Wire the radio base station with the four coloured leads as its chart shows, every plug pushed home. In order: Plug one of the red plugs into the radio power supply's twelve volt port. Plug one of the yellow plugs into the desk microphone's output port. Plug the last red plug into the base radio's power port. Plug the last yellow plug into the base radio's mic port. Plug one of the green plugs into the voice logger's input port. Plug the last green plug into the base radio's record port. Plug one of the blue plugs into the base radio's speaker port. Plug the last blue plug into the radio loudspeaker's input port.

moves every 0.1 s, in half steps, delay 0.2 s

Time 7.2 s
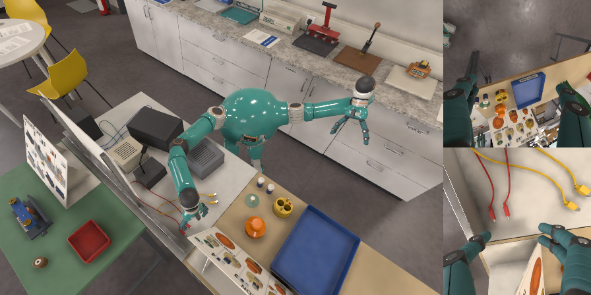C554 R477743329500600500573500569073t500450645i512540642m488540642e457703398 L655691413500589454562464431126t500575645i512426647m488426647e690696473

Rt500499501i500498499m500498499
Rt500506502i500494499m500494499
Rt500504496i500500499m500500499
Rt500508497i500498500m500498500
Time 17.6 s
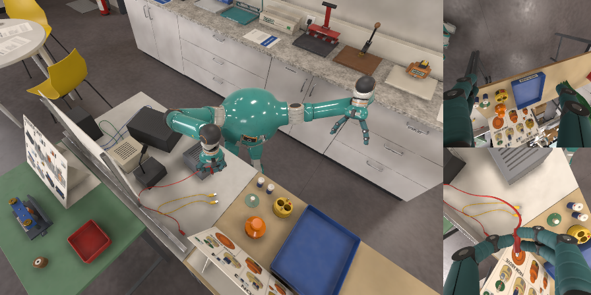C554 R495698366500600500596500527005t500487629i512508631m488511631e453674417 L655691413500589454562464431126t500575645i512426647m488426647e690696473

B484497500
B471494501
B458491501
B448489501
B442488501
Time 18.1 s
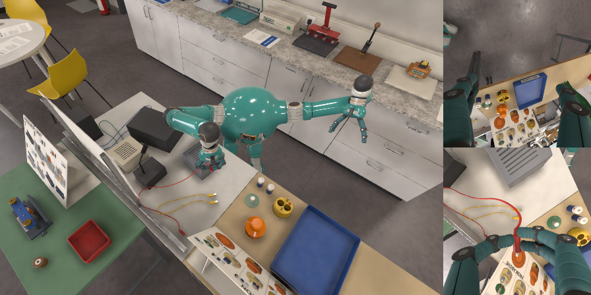C554 R493698374500600500596500527005t500487629i512508631m488511631e450674428 L653691421500589454562464431126t500575645i512426647m488426647e686696484

B439487501
B438487501
B441488501
R500500500 B447490501
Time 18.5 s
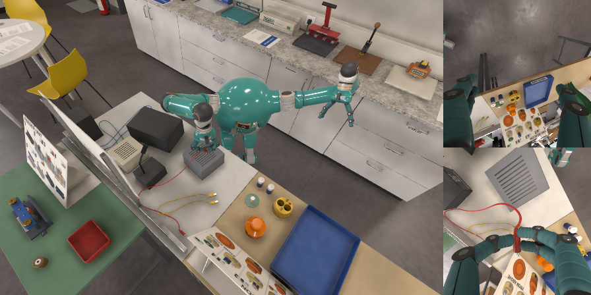C554 R486698399500600500596500528005t500487629i512508631m488511631e442674453 L645691446500589454562464431126t500575645i512426647m488426647e679696510

B456491500
B467493500
B480496500
hold
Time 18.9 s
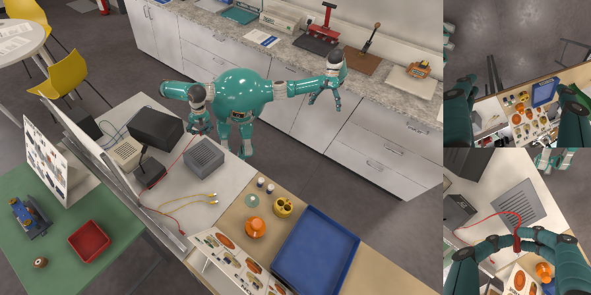C554 R479698420500600499596500528005t500487629i512508631m488511631e436674472 L639691468500588453563463431126t500575645i512426647m488426647e673696529

hold
hold
hold
hold
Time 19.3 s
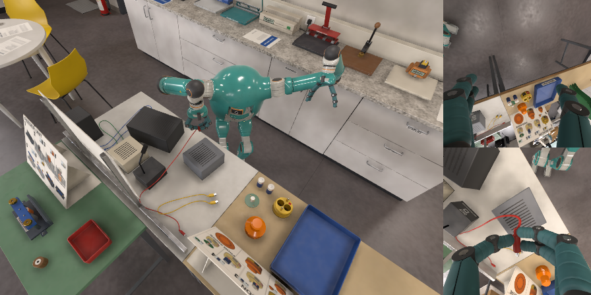C554 R479698423500600500596500528005t500487629i512508631m488511631e436674473 L638691470500589454563464431126t500575645i512426647m488426647e672696531

hold
hold
hold
hold
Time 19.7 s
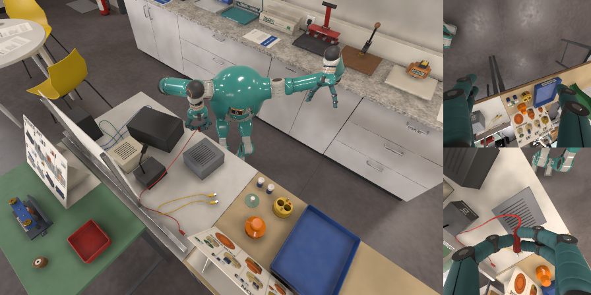C554 R479698423500600500596500528005t500487629i512508631m488511631e436674474 L638691470500589454563464431126t500575645i512426647m488426647e672696531

hold
R511514521500510500500
R527528544500520500500
R535538563500528500500
R540542569500532500500e474516510
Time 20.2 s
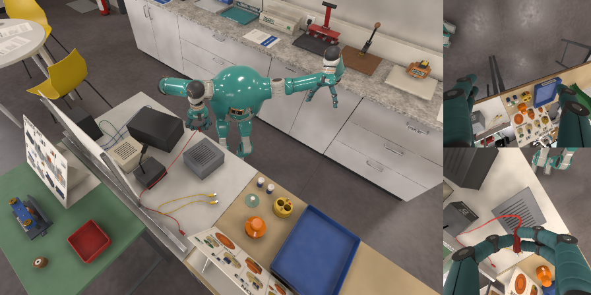C554 R480700426500600500597500523005t500487629i512508631m488511631e434675475 L638691470500589454563464431126t500575645i512426647m488426647e672696531

R543550572501534498500e478522503
R544556567501536498500e484520500
R543562559501542498500e491514498
R543566552501548498500e497516490
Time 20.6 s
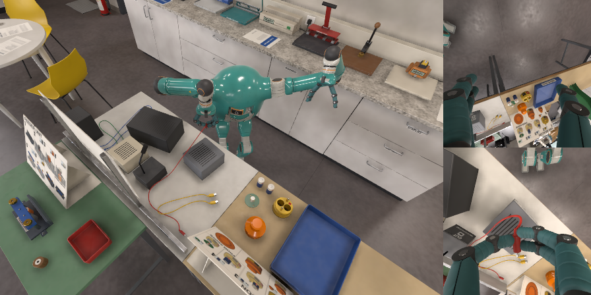C554 R489710440500600499600500500005t500487629i512508631m488511631e429679477 L638691471500589454563464431126t500575645i512426647m488426647e672696531

R542572540501554498500
R541578529501560498500
R536578518500560500500
R533580510500556500500
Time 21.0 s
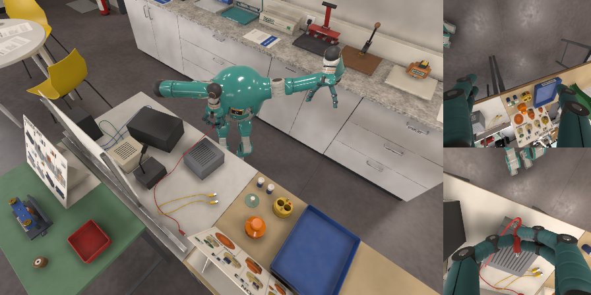C554 R498725451499600499593500464005t500487629i512508631m488511631e429681474 L638691471500589454563464431126t500575645i512426647m488426647e672696531

R526584505501550498500
R518586499501542498500e510514480
R505578491500526500500e505516484
R494564485e496520489
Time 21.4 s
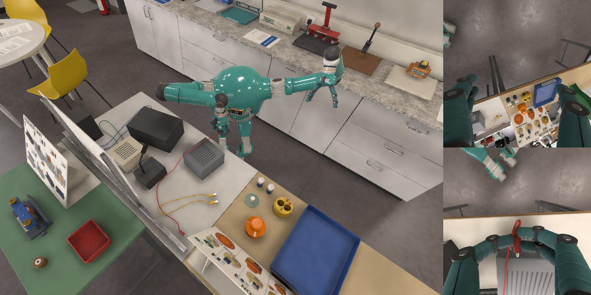C554 R505743453499600499572500431005t500487629i512508631m488511631e433684469 L638691471500589454563464431126t500575645i512426647m488426647e672696531

R487550485
R485538486
R490520490
hold
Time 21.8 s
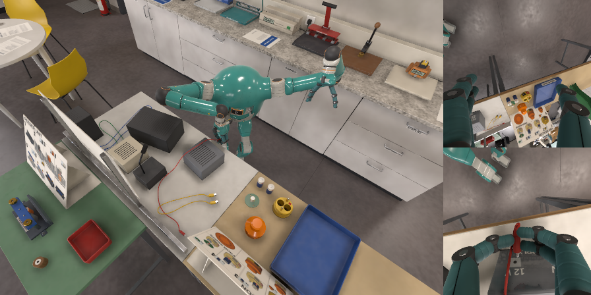C554 R503755450499600499567501425005t500487629i512508631m488511631e432688467 L638691470500589454563464431126t500575645i512426647m488426647e672696531

R500500500
hold
hold
R490500497505500494500
R479500491509498489500
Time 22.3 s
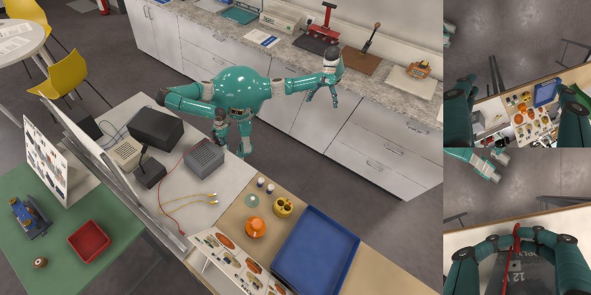C554 R502757449499600499567500426005t500487629i512508631m488511631e431688468 L638691471500589454563464431126t500575645i512426647m488426647e672696531

R473500489509498489500
R475500490507498491500
R482500491
R489500491
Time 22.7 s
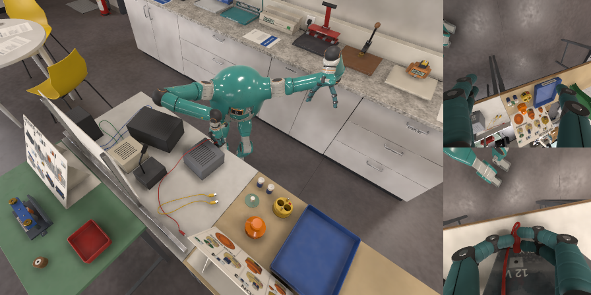C554 R498757448506600505568500426005t500487629i512508631m488511631e425692472 L638691470500589454563464431126t500575645i512426647m488426647e672696531

R492500491
R493500492
R495500493t500507496i500494496m500494497
hold
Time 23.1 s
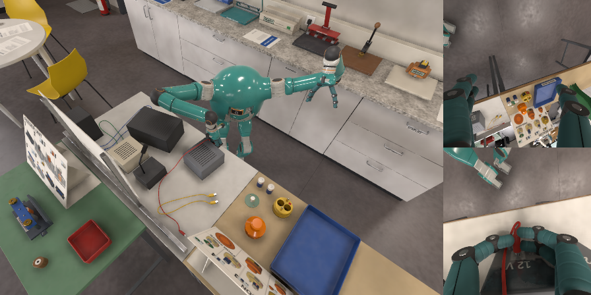C554 R496757446507600506568500427005t500487629i512508631m488511631e424692473 L638691471500589454563464431126t500575645i512426647m488426647e672696531

R497500498
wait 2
R495500496
hold
R495500496
R495500496
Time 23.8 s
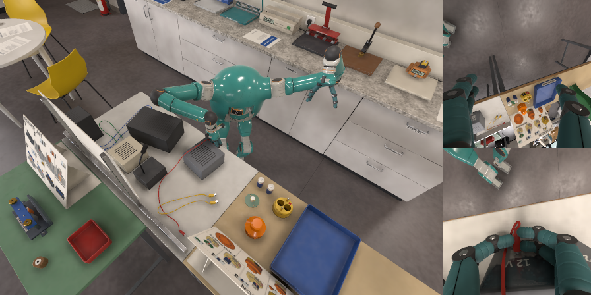C554 R496757446507600506568500427005t500487629i512508631m488511631e424692473 L638691471500589454563464431126t500575645i512426647m488426647e672696531

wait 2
R492500494499496502500
R489498491496494505500
R487498490495492506500
R489498489493492505500
R490500490
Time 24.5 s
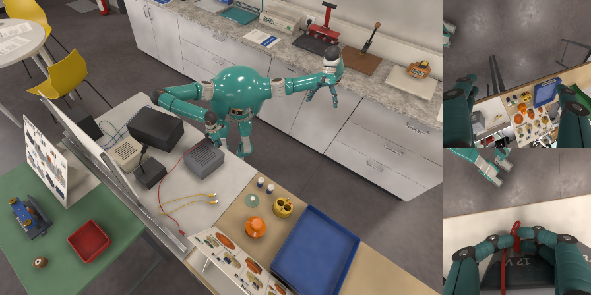C554 R495757445505600505571500429005t500487629i512508631m488511631e424692472 L638691471500589454563464431126t500575645i512426647m488426647e672696531

hold
hold
R493500492
R492500491
hold
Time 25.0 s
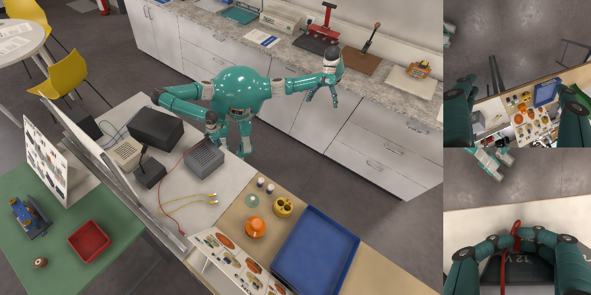C554 R494757445503600502573500432005t500487629i512508631m488510630e424692472 L638691471500589454563464431126t500575645i512426647m488426647e672696531

hold
R495500496500502500500
R498500499
R502500501
R503500502
hold
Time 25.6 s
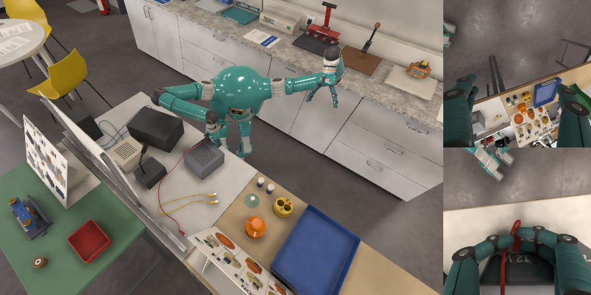C554 R494757445502600502573500432005t500487629i512508631m488510630e424692472 L638691470500589454563464431126t500575645i512426647m488426647e672696531

hold
Rt500505497i500495497m500496498
Rt500500498i500501498m500501499
Rt500495501i500508500m500506500
Rt500493501i500510500m500508500
Rt500493502i500509501m500508501
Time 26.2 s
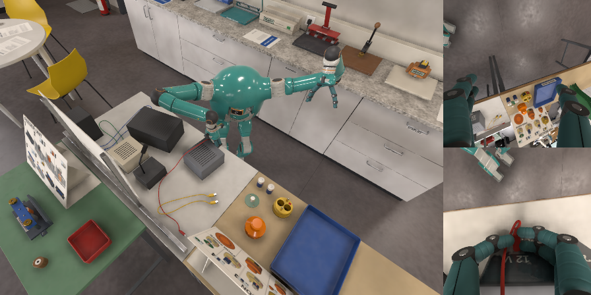C554 R494757445503600502573500431006t500487629i512509630m488511630e424692472 L638691470500589454563464431126t500575645i512426647m488426647e672696531

Rt500497500m500504500
Rt500498499i500502500
hold
hold
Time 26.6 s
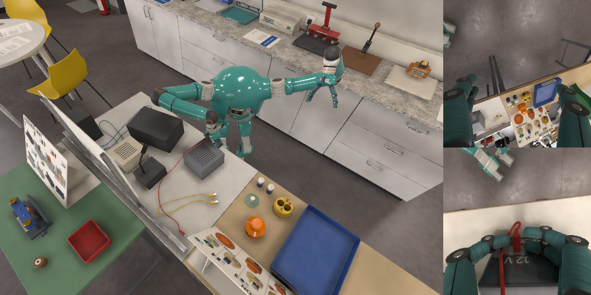C554 R495757445503600502573500431021t500481630i512518631m488519631e424692472 L638691471500589454563464431126t500575645i512426647m488426647e672696531

R500498500t500500501
R500492500
R500480500
R502468501
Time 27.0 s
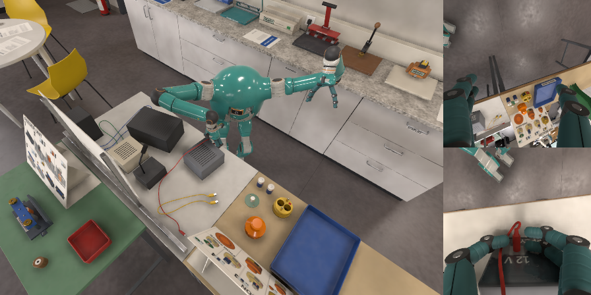C554 R495756445503600502573500431022t500480630i512518631m488519630e424692472 L638691470500589454563464431126t500575645i512426647m488426647e672696531

R502462501e501482508
R499460502500498500500
R500458503
R500454500
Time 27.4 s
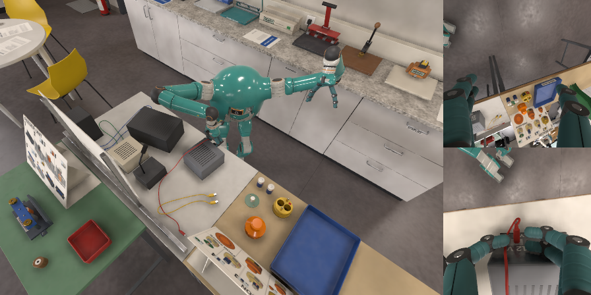C554 R495750445503600502573500431022t500480630i512518631m488519630e424690473 L638691470500589454563464431126t500575645i512426647m488426647e672696531

R500446500
R498438499
R498438499
R498444499
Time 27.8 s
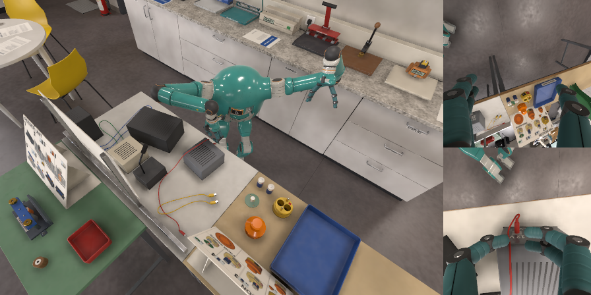C554 R495737445503600502573499432022t500480630i512519631m488519630e425686475 L638691470500589454563464431126t500575645i512426647m488426647e672696531

R498454499
R498468499e506484505
hold
hold
